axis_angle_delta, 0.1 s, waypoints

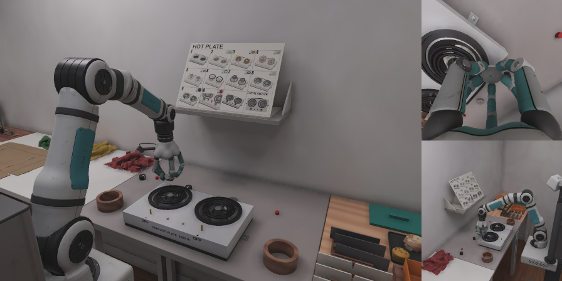R 592 66 112, 4 1 -100, 95 -32 4, 39, tips 0 -26 147, 25 -8 146, 16 22 146, -17 24 146, -26 -8 146. Base. Camera -232 -540 609, 84 43 -33, 45 -89 -1

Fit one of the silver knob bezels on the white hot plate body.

position: -8.8 -2.4 1.6; rotation: -0.04 0.19 0.98 9.0; gripper: 2.4; thumb: 0.0 0.5 -0.2; index: -0.5 0.1 -0.2; middle: -0.4 -0.5 -0.3; ring: 0.4 -0.5 -0.2; little: 0.6 0.1 -0.2
base: 0.0 0.0 0.0
